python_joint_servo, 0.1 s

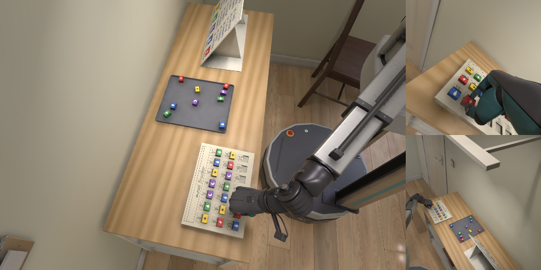R joints -63 76 154 -36 -60 72, 433 575 50, 0 -1 -100, 100 9 -1, 0, tips 15 33 121, 16 63 122, 7 33 70, -8 29 65, -16 31 57. Torso joints 705. Base. Camera 496 779 855, 14 -47 -87, -95 -31 1
arm.servo_j([-1.105, 1.327, 0.154, -0.626, -1.052, 1.250])
arm.gripper.move(0.000)
arm.move_thumb(0.015, 0.033, 0.121)
arm.move_index(0.016, 0.063, 0.122)
arm.move_middle(0.007, 0.033, 0.070)
arm.move_ring(-0.008, 0.029, 0.065)
arm.move_little(-0.016, 0.031, 0.057)
torso.move(0.705)
base.move(0.000, 0.000, 0.000)

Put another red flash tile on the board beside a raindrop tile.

arm.servo_j([-1.106, 1.323, 0.153, -0.637, -1.045, 1.259])
arm.move_thumb(0.016, 0.048, 0.116)
arm.move_index(0.018, 0.050, 0.119)
arm.move_ring(-0.008, 0.029, 0.064)
arm.move_little(-0.017, 0.030, 0.058)
